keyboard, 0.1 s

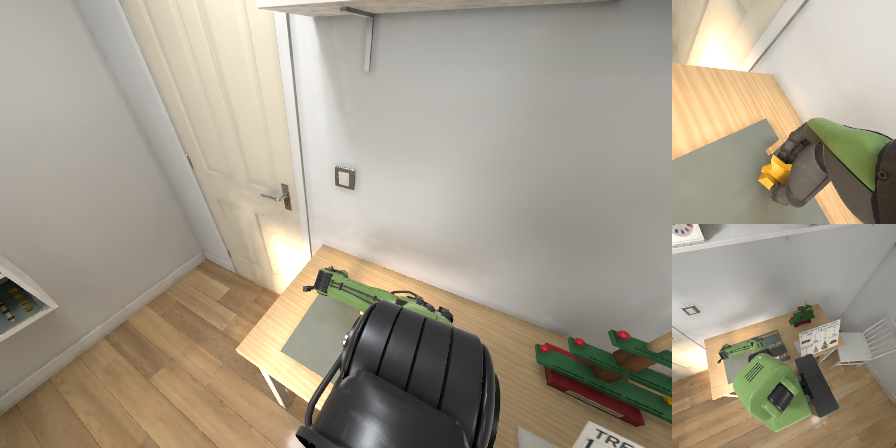R 20 773 532, 25 97 -4, 15 0 99, 32, tips 15 23 125, 24 70 125, 6 71 126, -10 40 66. Base. Head -60 39. Camera 822, 0 63 78, 100 0 0

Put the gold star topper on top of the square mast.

> x11
